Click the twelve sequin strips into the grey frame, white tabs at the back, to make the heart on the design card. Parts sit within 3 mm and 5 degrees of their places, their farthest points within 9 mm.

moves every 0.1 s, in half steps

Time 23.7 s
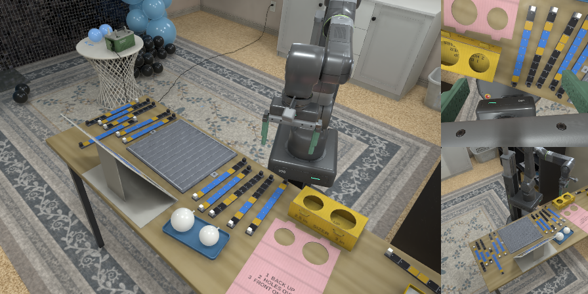C540 R549635415500600500404500528110e590560495

R502502498
B497499496
B490496485
B481492469
B472488454
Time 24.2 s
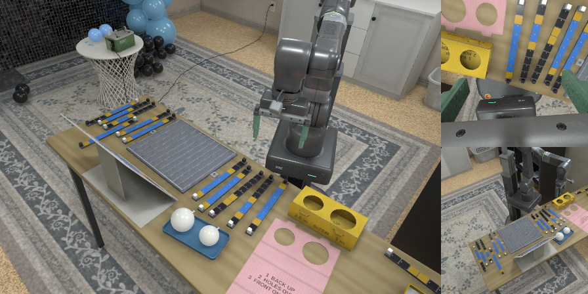C540 R542635424500600500406500534110e589560500

B464485442
B458484433
B456483428
R502504496 B456483427
B458484430
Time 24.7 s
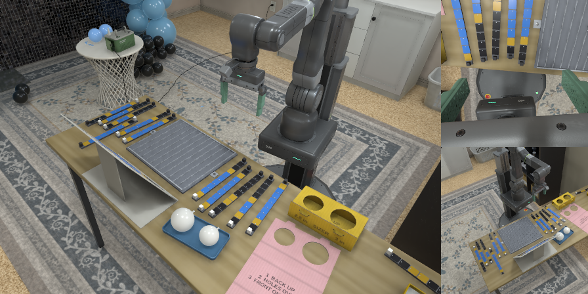C540 R519635464500600500418500557110e584560526

B462485437
B468487446
B475490459
B485494475
B494498490
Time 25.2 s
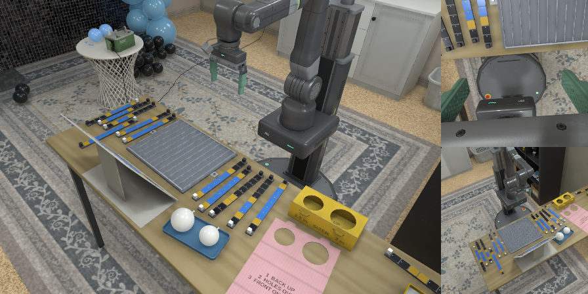C540 R511635492500600499427500569110e584560544

hold
hold
hold
hold
R502502500500500500465
R510510494
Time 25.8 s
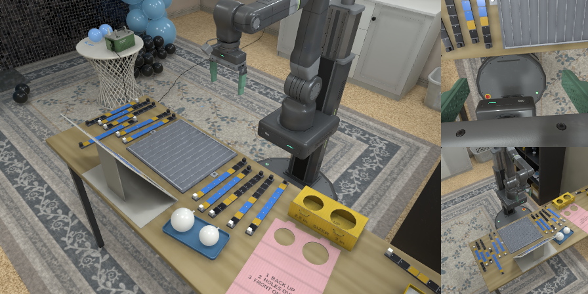C540 R511635491500600500427500569110e584560544

R522520484500498500500
R542536470500496500500
R556548459500494500500
R566556451500492500500
R569560447500492500500
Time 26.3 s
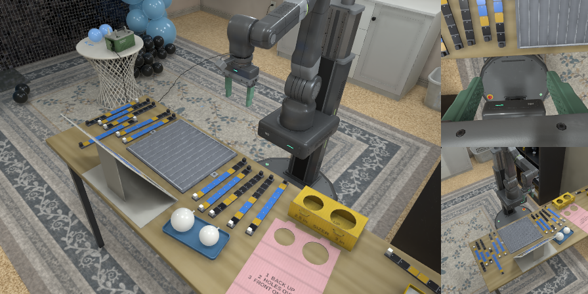C540 R522645482500600500424500566075e585560544

R571560447498492500500
R570560449498492500500
R570560449498494500500
R568560449500494500500
R562554453500494498500
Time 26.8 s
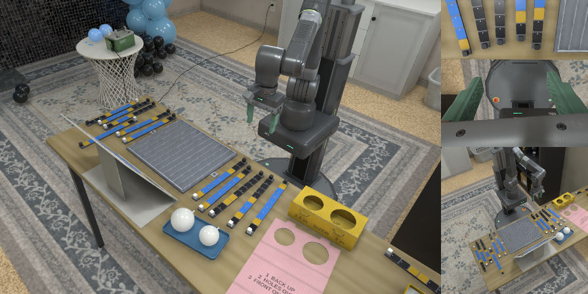C540 R541661468499600500420499560075e585560537

R554546459498494498500
R540534470498496500500
R524522482498496500500
R510510494
R504504500
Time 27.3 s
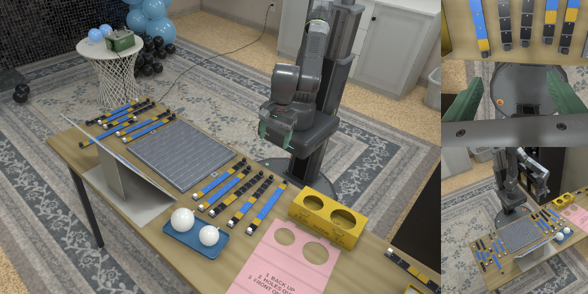C540 R550668461500600500418500557075e586561531

hold
hold
R500516500500500500460
R502534496500502500460
R504562492500502500460
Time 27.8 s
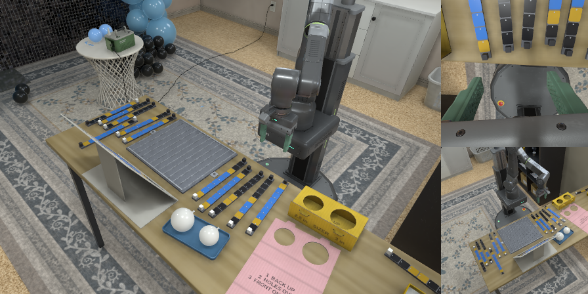C540 R551673460500600500418500558075e585562529

R506582492
R508588490500502500460
R508582492500502500475
R506560494
R502536498
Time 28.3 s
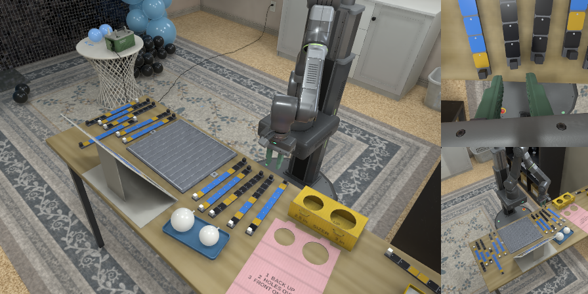C540 R552692458500600500419500559027e582566514

R502516500
hold
hold
hold
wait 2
R498512502
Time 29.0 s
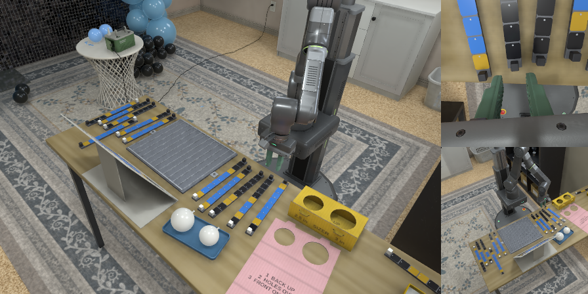C540 R553694458500600500419500559027e582567512

R498524502
R498538500
R500546500
R500544500
R500536500
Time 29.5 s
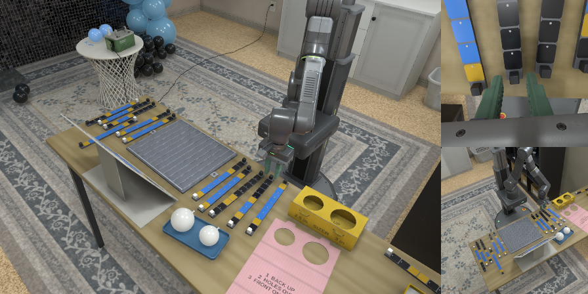C540 R552703458500600500419500559027e580570505

R500524502
R500516502
hold
hold
R500502502500500500473
hold
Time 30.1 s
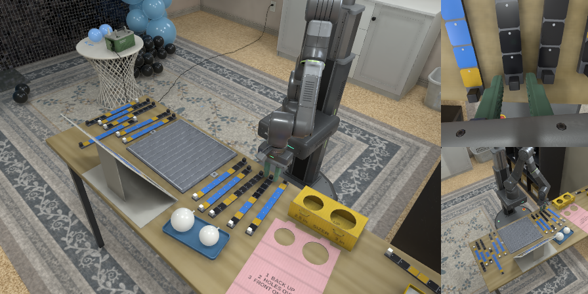C540 R552706458500600500419500559027e579572502

hold
hold
hold
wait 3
R500488502
R496472504498500502500
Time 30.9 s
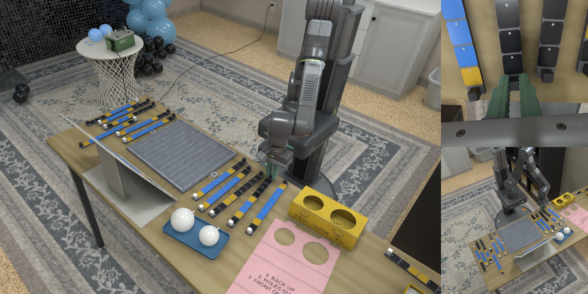C540 R552705458500600500419500559011e580572502

R484454514492502504500
R468444530488504508500
R443458553490504508500
R427482571494506504500
R419500579498508502500
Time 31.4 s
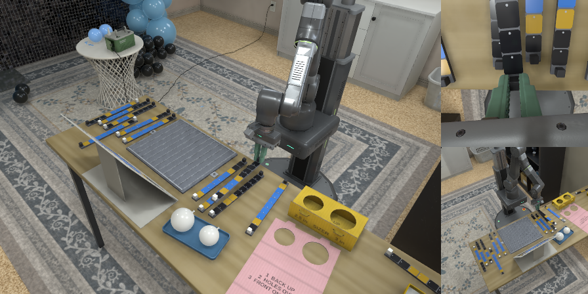C540 R539695470496600493422501562011e578565518

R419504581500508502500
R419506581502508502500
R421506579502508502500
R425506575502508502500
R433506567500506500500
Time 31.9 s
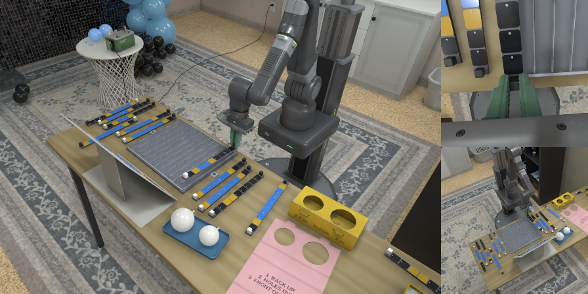C540 R519696490495600494426500567011e569565524

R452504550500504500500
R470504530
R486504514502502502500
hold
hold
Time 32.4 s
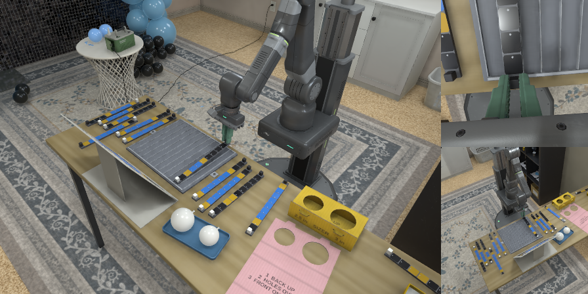C540 R513696496494600494427500569011e565565526

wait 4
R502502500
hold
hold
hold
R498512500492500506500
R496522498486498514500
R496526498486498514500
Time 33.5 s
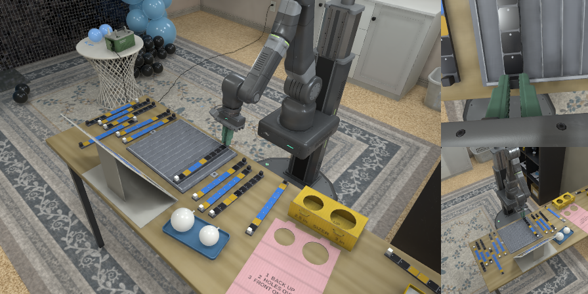C540 R512699496488599488427500568011e565566526

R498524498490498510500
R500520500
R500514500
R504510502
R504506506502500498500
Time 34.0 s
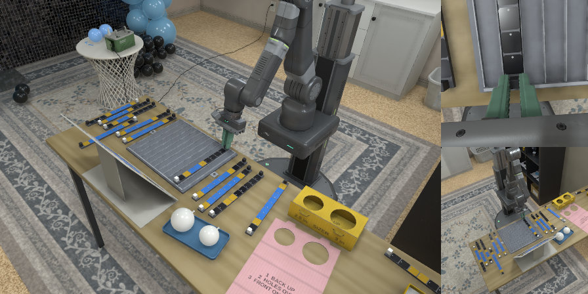C540 R512703496486598485427500568011e563567524

R504504504504500496500
R502504502506500494510
R502504502504500496506
hold
hold
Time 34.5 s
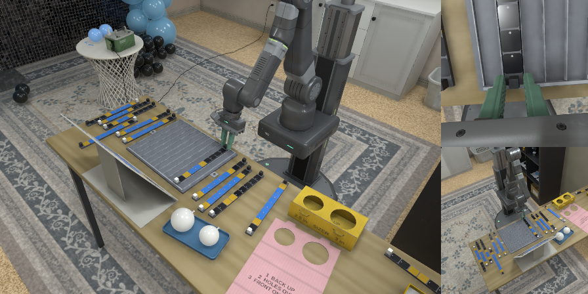C540 R512703496488598487427500568021e562567523

hold
hold
hold
hold
hold
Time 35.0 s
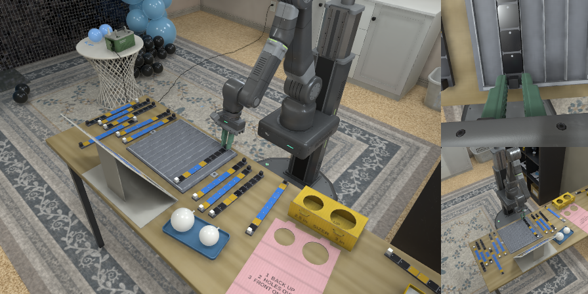C540 R512703496489599487427500568017e562567523

R490498488
R474494472
R454494452504500496500
R439496435510500490483
R431498425514500486500
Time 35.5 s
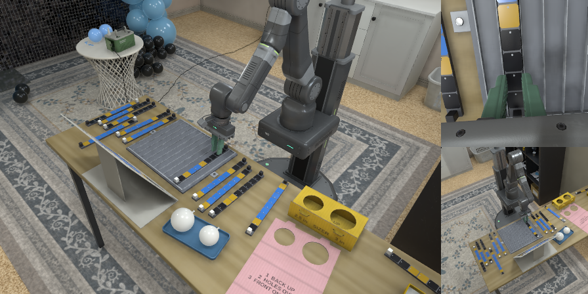C540 R501702484493599492427500568017e557570517

R433500427516500486500
R447508443512500490500
R462518462506500494500
R482520480
R494520494
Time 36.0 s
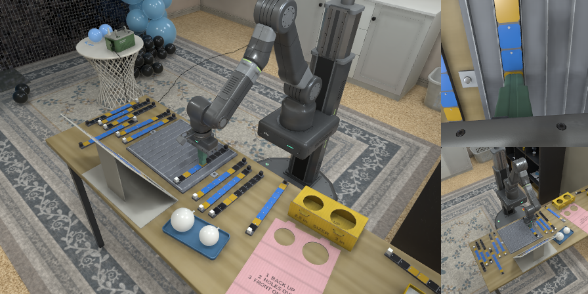C540 R491705473500600500427500568000e546580506

R502518500
R502520502
R502528502
R502534502
R502536502
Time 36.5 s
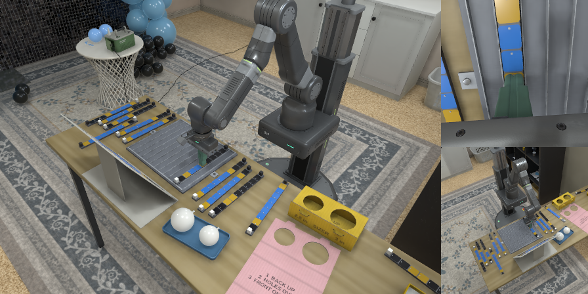C540 R491705473500600500427500568000e545581505

hold
hold
R502514502
R506492502500502498538
R526468506500500500500
R550450510
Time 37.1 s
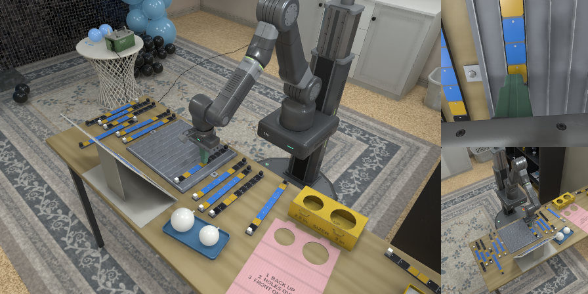C540 R494701473500600500427500568000e548579507

R578462515
R594484517
R600498519
R600502519
R592504517
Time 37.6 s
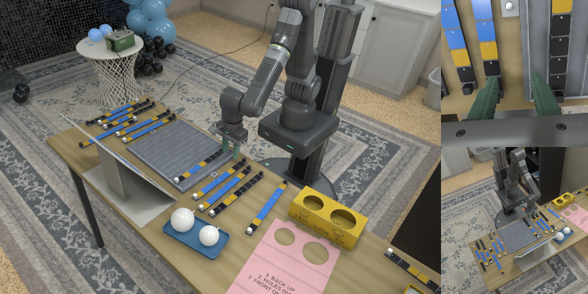C540 R516697477500600500427500568038e564569514

R580504515
R558504513
R536504508
R516502504
hold
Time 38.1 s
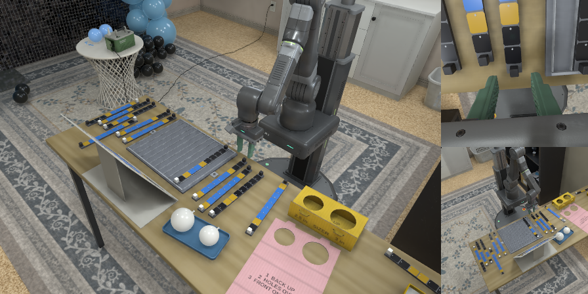C540 R530698480500600500427500568038e571567518

hold
hold
R500514500500502500489
R500528500
R500538500
R500538500
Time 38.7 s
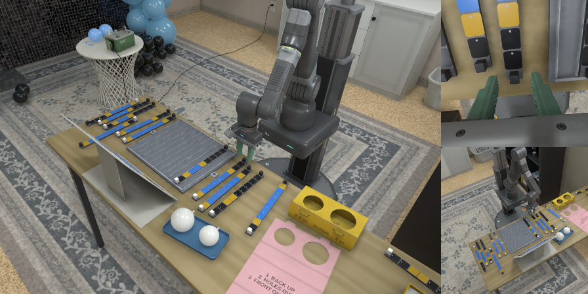C540 R529703480500600500427500569032e569568514

R500530500
R500518502
R500508502
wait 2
R502502500500500500473
hold
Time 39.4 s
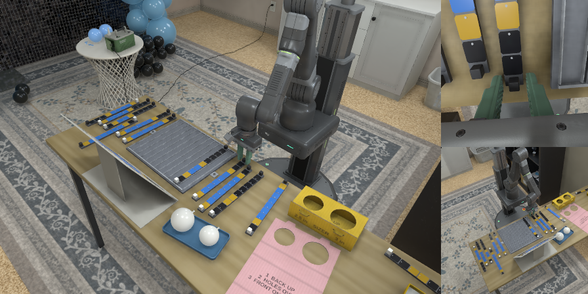C540 R529707480500600500427500569027e567570511

hold
R500502502
hold
hold
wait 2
R500492500
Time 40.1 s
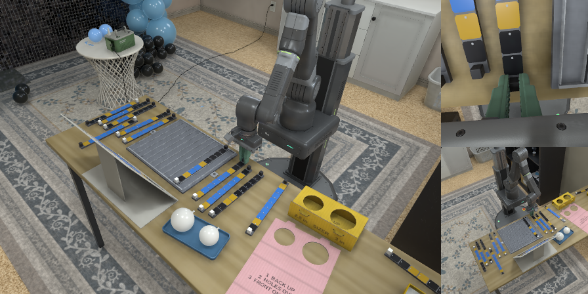C540 R529707480500600500427500569011e567570511

R498478502498500502500
R490458510494500506500
R478446522492498508500
R456458542492498508500
R435480561494500506500
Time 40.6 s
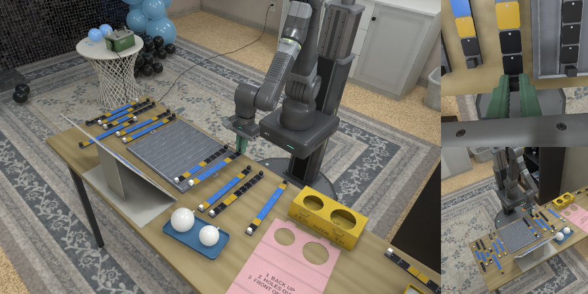C540 R524696484496600495427500568011e570565522

R425496571
R427504573500498502500
R435508567
R443508557
R460506540
